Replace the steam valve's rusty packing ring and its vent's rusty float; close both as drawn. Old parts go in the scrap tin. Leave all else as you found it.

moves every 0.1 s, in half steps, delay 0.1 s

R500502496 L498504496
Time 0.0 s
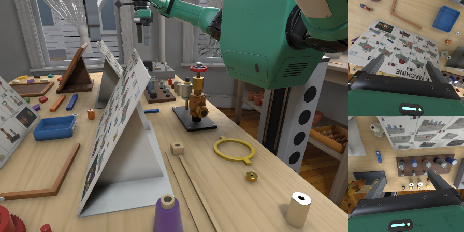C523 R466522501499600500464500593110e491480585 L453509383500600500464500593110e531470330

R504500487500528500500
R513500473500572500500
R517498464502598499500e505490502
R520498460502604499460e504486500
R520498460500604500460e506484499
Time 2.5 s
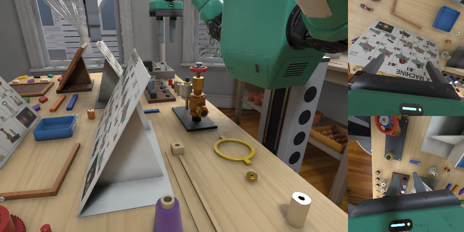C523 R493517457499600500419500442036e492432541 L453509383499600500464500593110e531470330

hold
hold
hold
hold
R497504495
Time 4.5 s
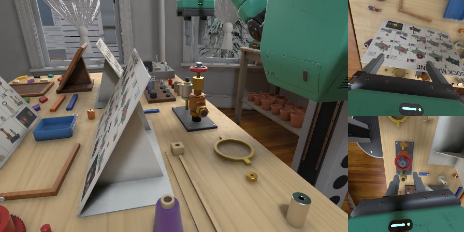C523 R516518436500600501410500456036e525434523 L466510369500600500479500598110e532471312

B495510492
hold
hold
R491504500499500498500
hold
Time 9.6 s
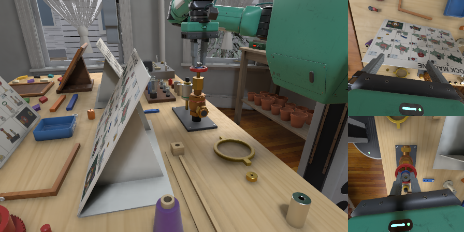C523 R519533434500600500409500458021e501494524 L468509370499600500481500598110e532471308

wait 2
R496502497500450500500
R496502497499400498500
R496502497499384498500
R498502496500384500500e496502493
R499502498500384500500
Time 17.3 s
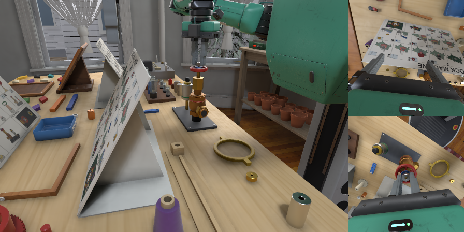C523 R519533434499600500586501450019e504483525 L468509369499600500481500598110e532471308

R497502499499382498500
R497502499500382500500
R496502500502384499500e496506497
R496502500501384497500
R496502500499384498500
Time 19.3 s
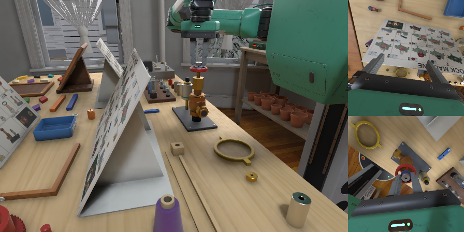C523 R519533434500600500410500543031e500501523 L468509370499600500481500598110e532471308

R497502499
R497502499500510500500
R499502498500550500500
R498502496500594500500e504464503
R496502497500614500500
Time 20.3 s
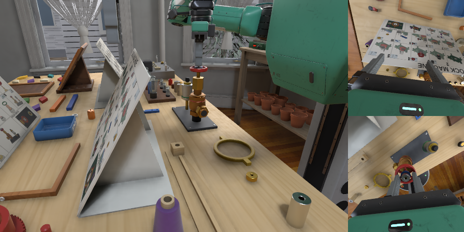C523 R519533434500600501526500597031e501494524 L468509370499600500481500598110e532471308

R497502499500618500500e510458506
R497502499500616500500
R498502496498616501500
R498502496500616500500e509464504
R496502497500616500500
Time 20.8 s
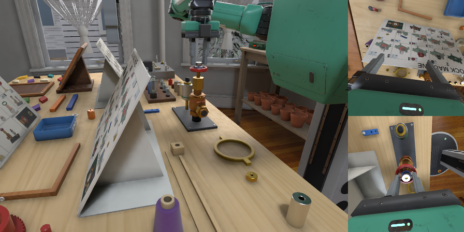C523 R519533434500600500598500518031e503488525 L468509370499600500481500598110e532471308

R496502497501616502500e511458503
R499502498500618500500
R499500498500618500500
R496502497500616500500e515454503
R496502497500616500500
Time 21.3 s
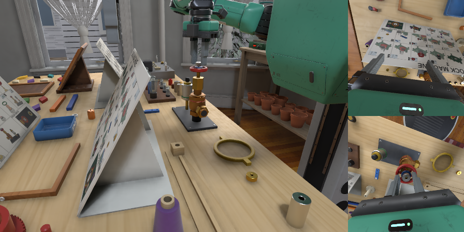C523 R519533434500600500559500419031e504481526 L468509370499600500481500598110e532471308

R498500496500616500500
R499502498502616499500
R497502499502616499500e517456502
R496502497501618502500
R498502496501618502500
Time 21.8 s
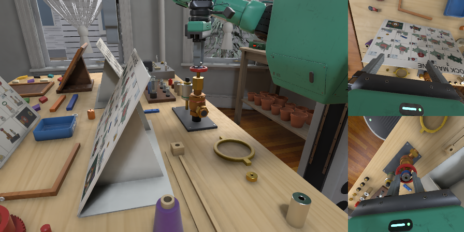C523 R519533434500600500453500412031e507474526 L468509370499600500481500598110e532471308

R499502498500608500500
R497500499500566500500
R497502499500522500469
hold
hold
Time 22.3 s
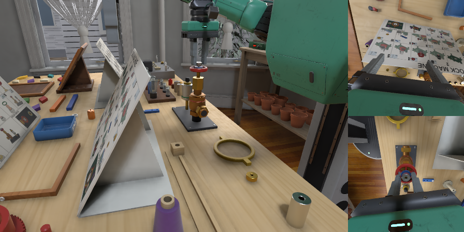C523 R519533434499600500409499458020e508469525 L468509370499600500481500598110e532471308

hold
R496502497499492498500
R496502497499450498500e508490503
R498502496500406500500
R498502496500388500500
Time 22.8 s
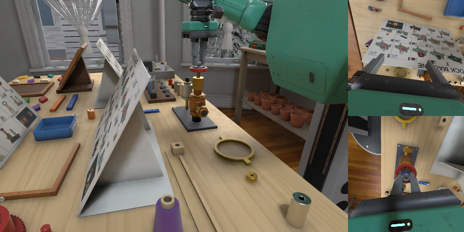C523 R519533434500600500424500435019e508470525 L468509370499600500481500598110e532471308

R497502499499384498500
R497502499499382498500e500510504
R499502498500382500500
R499502498500384500500
R497502499499384498500
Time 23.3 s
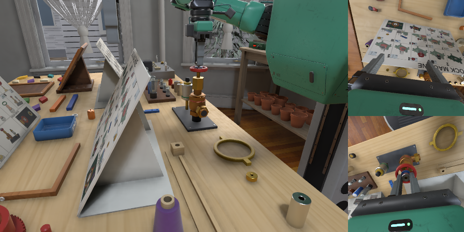C523 R519533434499600500525500403019e506477526 L468509369499600500481500598110e532471308

R497502499499384498500e500508504
R497502499500384500500
R497502499500382500500
R497502499500382500500e499504498
R497502499500384500500
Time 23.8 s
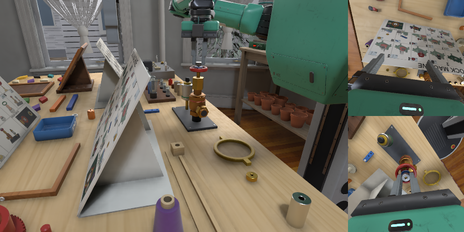C523 R519533434500600500598500481019e503485525 L468509369499600500481500598110e532471308

R497502499500384500500
R496502500501384497500e497508499
R496502500501384497500
R496502500500384500500
R496502500500382500500e499500498
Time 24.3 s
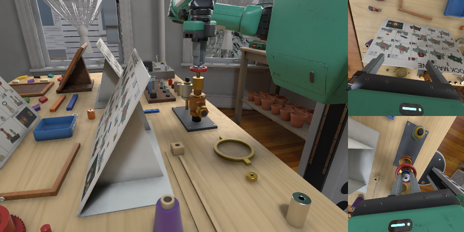C523 R519533434500600500560500580019e502491525 L468509369499600500481500598110e532471308

R496502500500382500500
R496502500500384500500
R495502498500384500500
R495502498500384500500e497504495
R495502498500384500500e499494498
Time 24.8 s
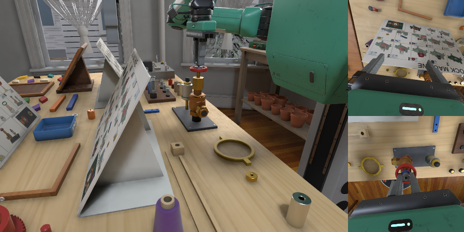C523 R519533434500600500453500588019e501497524 L468509369499600500481500598110e532471308

R496502497500392500500e503474501
R496502497502432499500
hold
Re501478502
R496502497500500500500
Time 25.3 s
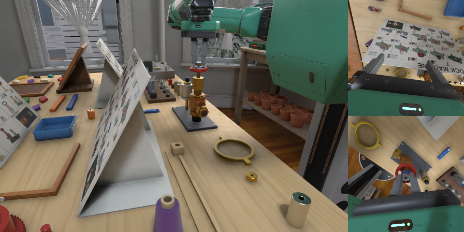C523 R519533434500600500410500544019e501497523 L468509370499600500481500598110e532471308

hold
R496502497500500500512
hold
hold
hold
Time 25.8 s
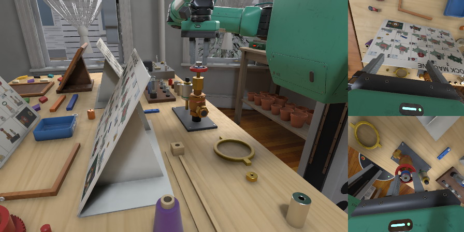C523 R519533434500600500410500544031e501496523 L468509369499600500481500598110e532471308

R497502499500508500500
R497502499500550500500
R498502496500594500500e505464506
R498502496500612500500
R497502499500616500500
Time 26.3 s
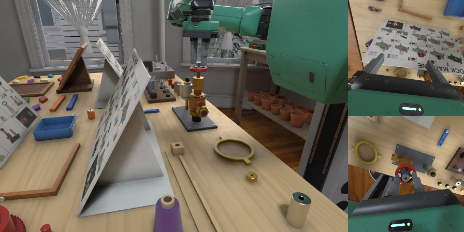C523 R519533434500600500441499581031e501494524 L468509370499600500481500598110e532471308

R497500499500618500500e508464507
R497502499500618500500
R496502497500616500500e510460506
R498502496500616500500
R498500496500616500500
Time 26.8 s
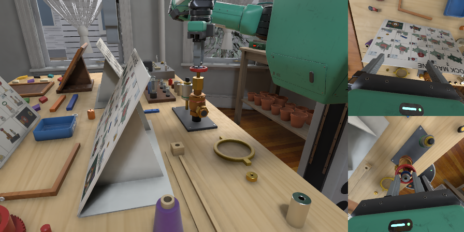C523 R519533434500600500547500588031e503488525 L468509370499600500481500598110e532471308

R496502497500616500500e513458507
R497502499501616502500
R499500498501618502500
R498502496500618500500
R496502497500616500500e514458506
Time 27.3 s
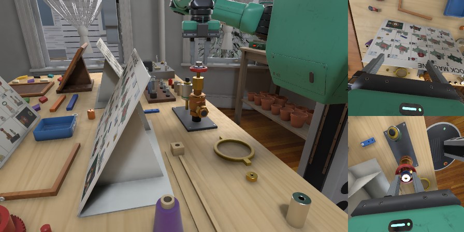C523 R519533434500600500600500495031e504482525 L468509370499600500481500598110e532471308

R497502499500616500500
R499502498500616500500
R496502497501616502500e515458503
R496502497501616502500
R498500496500616500500e520452503
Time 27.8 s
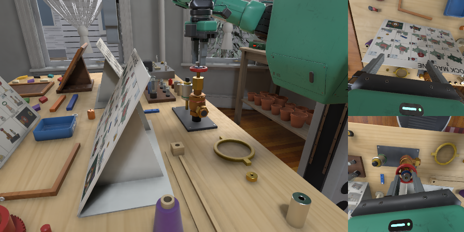C523 R519533434500600500539500408031e506475526 L468509370499600500481500598110e532471308

R498500496500618500500
R497502499500616500500
R497502499500616500500e523454502
R496502497500616500500
R498502496502608499500
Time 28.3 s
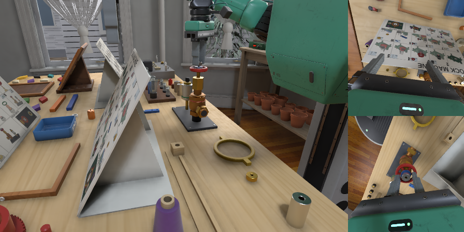C523 R519533434499600500434500425031e509466525 L468509370499600500481500598110e532471308

R498502496502568499500
R497502499500522500469
R497502499
hold
R498500496500500500500
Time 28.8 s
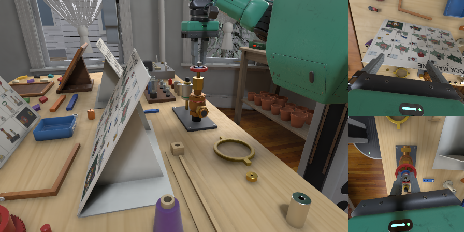C523 R519533434500600500410500457020e511463524 L468509370499600500481500598110e532471308

R498500496500492500500
R496500497500450500500e508494507
R496500497499406498500
R498500496499388498500
R499500498500384500500e499510507
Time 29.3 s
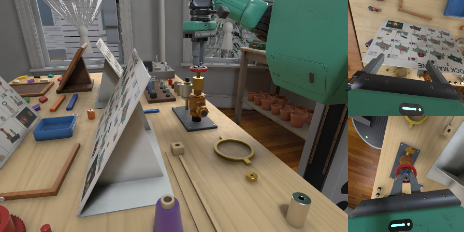C523 R519533434500600500440500420020e510466525 L468509369499600500481500598110e532471308

R499500498500384500500
R499500498499382498500e499510507
R497500499499382498500
R497500499499384498500
R497500499500384500500e499510503
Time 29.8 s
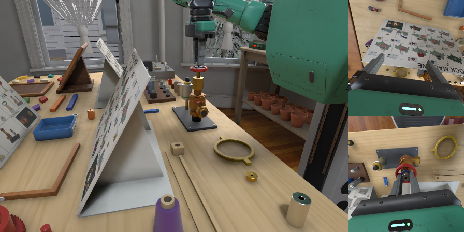C523 R519533434500600500546500411019e507474525 L468509369499600500481500598110e532471308

R497500499500384500500
R497500499499384498500e500508504
R497500499499384498500
R497502499500382500500
R497502499500382500500e498506501
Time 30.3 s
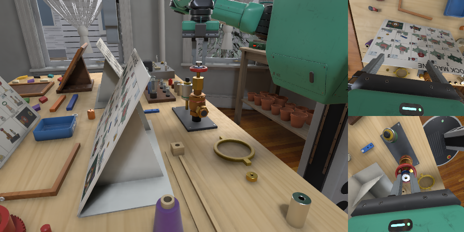C523 R519533434500600500600500503019e504481525 L468509369499600500481500598110e532471308

R496500500499384498500
R496502500500384500500
R496502500500384500500e499506498
R496502500502384499500
R496502500500382500500e499504498
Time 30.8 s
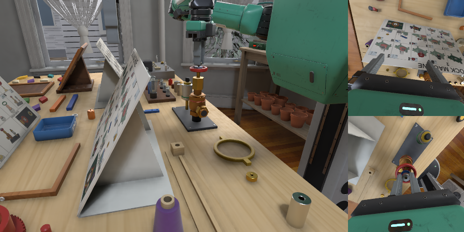C523 R519533434500600500541500591019e503488525 L468509369499600500481500598110e532471308

R496502500500382500500
R496502500500384500500
R495502498502384499500e496502493
R495502498502384499500
R495502498500392500500
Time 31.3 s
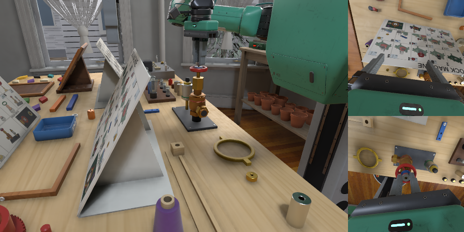C523 R519532434500600500435500576019e501494524 L468509369499600500481500598110e532471308

R496502497500432500500
hold
hold
R496502497500500500500
hold
R496502497500500500512
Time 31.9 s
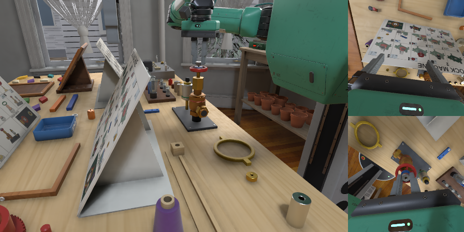C523 R519532434500600500410500543019e501497523 L468509370499600500481500598110e532471308

hold
hold
hold
R497502499500508500500
R497502499500548500500e505472504
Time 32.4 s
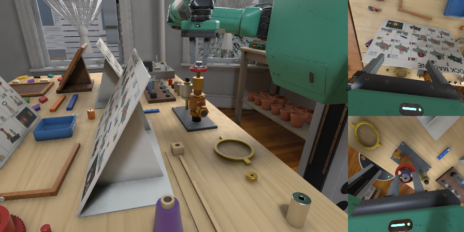C523 R519532434500600500410500544031e501497523 L468509370499600500481500598110e532471308

R499502498500592500500
R498502496500610500500e506460504
R496502497500612500500
R496500497500614500500
R497502499500614500500e510460506
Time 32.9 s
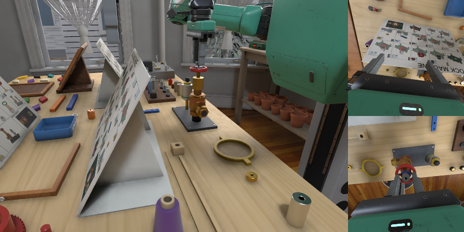C523 R519532434500600500479499598031e502492524 L468509369499600500481500598110e532471308

R497502499500612500500
R499502498498612501500
R498500496500614500500e510460506
R496502497500614500500
R496502497500614500500
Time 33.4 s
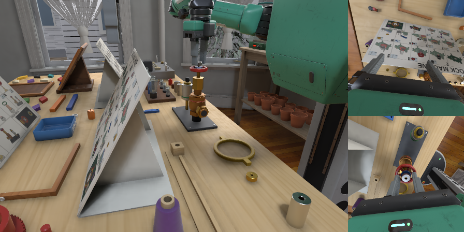C523 R519532434500600500577500564031e503486525 L468509370499600500481500598110e532471308

R498502496500614500500e513458503
R499500498500612500500
R499500498501612502500
R497502499501614502500e514458502
R496502497500614500500
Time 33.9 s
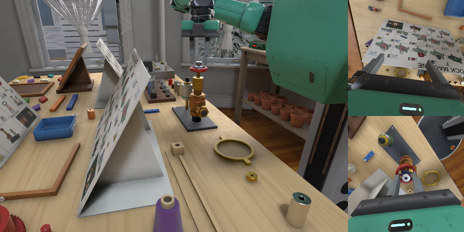C523 R519532434500600500592501461031e505480526 L468509370499600500481500598110e532471308

R496502497500612500500
R496502497500604500500e517458502
R498502496500566500500
R499500498500522500469
hold
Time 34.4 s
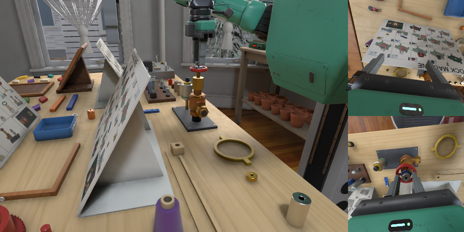C523 R519532434500600500533500406031e507473525 L468509369499600500481500598110e532471308

R496502497
hold
R497502499500492500500
R497502499500452500500
R496502497499408498500
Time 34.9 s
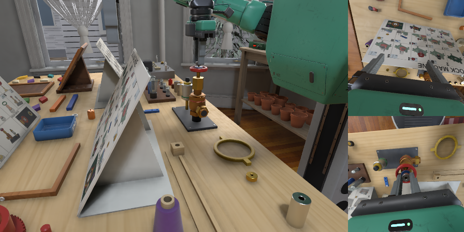C523 R519532434500600500540500408019e507473525 L468509369499600500481500598110e532471308

R496502497499390498500e499508503
R497502499499388498500
R497502499500388500500
R496502497499388498500e499508503
R496502497499386498500
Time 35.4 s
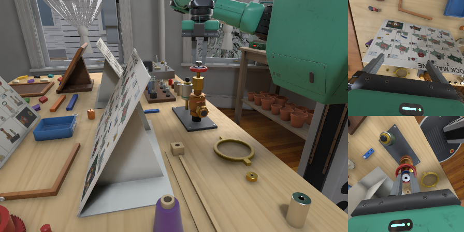C523 R519532434500600501599500489019e505480525 L468509369499600500481500598110e532471308

R497502499499386498500
R497502499499386498500e499506503
R497502499499388498500
R497502499499388498500
R497502499499386498500e499506498
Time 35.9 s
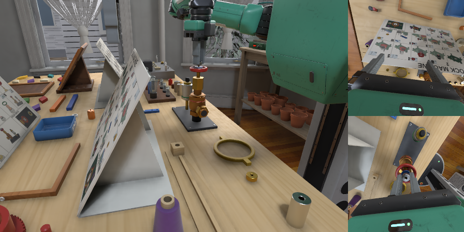C523 R519532434500600500556500583019e503487525 L468509369499600500481500598110e532471308

R497502499500386500500
R497502499500386500500
R497502499502386499500e496504493
R497502499502388499500
R497502499500388500500e498504496
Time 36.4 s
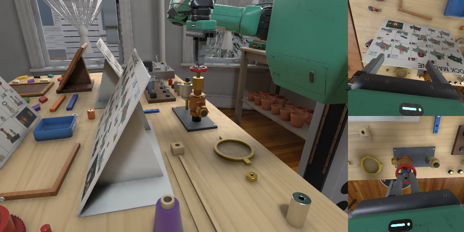C523 R519532434500600500452500588019e502493524 L468509369499600500481500598110e532471308

R497502499500394500500
R497498499502434499500
R496496497502478499500
hold
R497500499
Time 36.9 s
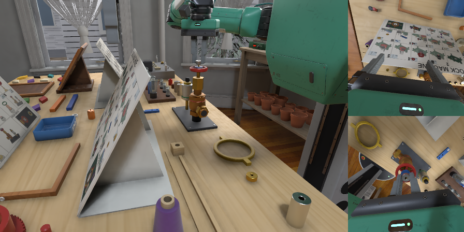C523 R519531434500600501410500543019e501497523 L468509369499600500481500598110e532471308

hold
hold
R497484504500504500500 L518508527
R497470513500508500500 L541514558500500500464
R496482536500510500500e524472542 L559516580
R495508561499512498500e542488568 L569518590
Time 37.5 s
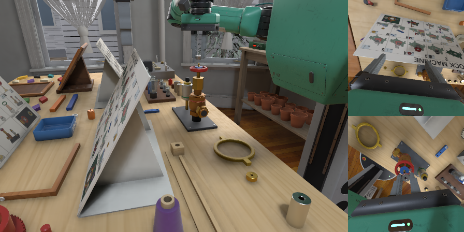C523 R519527436499600500412499547019e501495524 L474511378499600500481500598093e532471308

R494534584499514498500e561512597 L572520596
R494554598500514500500e580524612 L572520596
R493566600500514500500 L572520596
R494572598502514499500 L574518595e493466548
R496574592502514499500 L574520595e493464556
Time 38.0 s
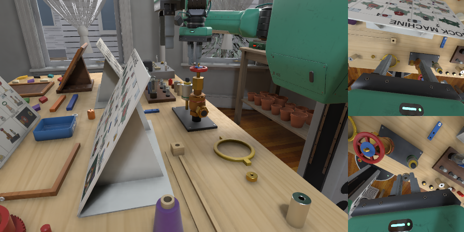C523 R518540462500600500419500558019e519501549 L496516405499600499481500598074e528468317

R494576589500514500500 L573520593e490466564
R494580584500514500500 L571520590e491468570
R496582579500514500500 L566518585e494470571
R496572558501514502500 L550514567e498472562
R496566536503512501500 L534510543e501474546
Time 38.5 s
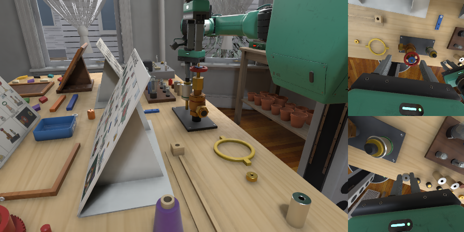C523 R517562486500600500427501569019e547507569 L516520430499600499481501598074e524464334

R496574513 L515506520e505478527
R496584502500502500500 L502504504e507480514
R497576499 Le507480510
R497558499
R499538498
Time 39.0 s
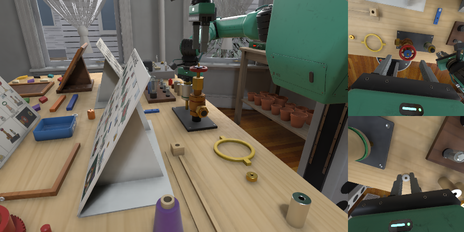C523 R517581489500600500430500572019e551511571 L519521434500600500481500598074e523464340

R499524498
R499512498
R497506499
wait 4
L495502498
L493504499
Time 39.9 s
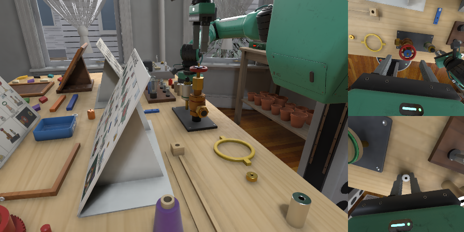C523 R517585489500600500430500572019e550512570 L519521434500600500481500598074e523464340

hold
L497502499
hold
R497506499500500500516
L497500499
R497502499 L500500500501500497500
